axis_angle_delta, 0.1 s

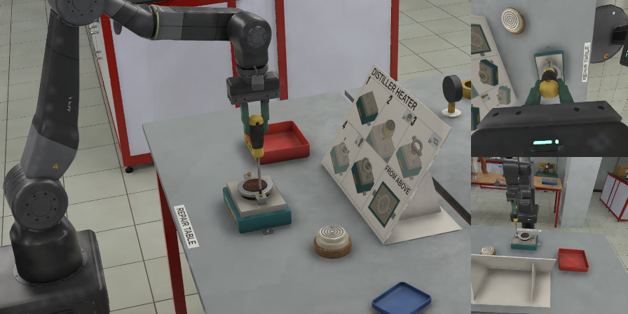R 562 27 253, 0 2 -100, -100 5 0, 31. Base. Camera 162 -1527 1007, 19 87 -46, 96 -25 -7

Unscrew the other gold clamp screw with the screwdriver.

position: -0.2 -0.1 -0.3; rotation: 0.01 -0.01 1.00 29.0; gripper: 0.0
base: 0.0 0.0 0.0
